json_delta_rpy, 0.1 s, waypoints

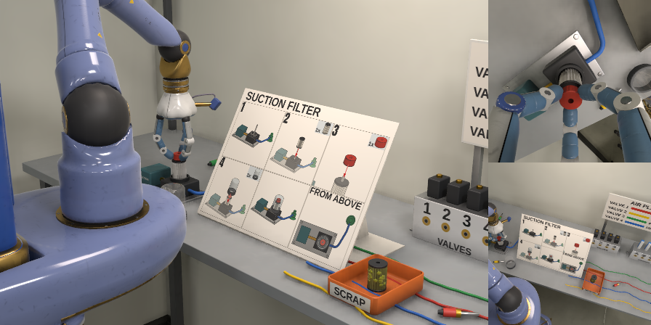R 435 280 926, -1 0 -100, -91 -42 1, 20, tips 0 -17 146, 16 10 146, -15 9 146. Base. Camera -554 -1049 1448, 64 71 -31, 74 -67 -1

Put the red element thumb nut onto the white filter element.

{"arm": {"position": {"x": 0.4, "y": 0.5, "z": -1.0}, "rotation": {"roll": 0.1, "pitch": 0.1, "yaw": 0.3}, "grip": 0.22, "thumb": {"thumb_x": 0.0, "thumb_y": -6.9, "thumb_z": 0.1}, "index": {"index_x": 5.8, "index_y": 3.0, "index_z": 0.3}, "middle": {"middle_x": -6.6, "middle_y": 3.5, "middle_z": 0.2}}, "base": {"forward": 0.1, "left": -0.3, "turn_left": 0.0}}
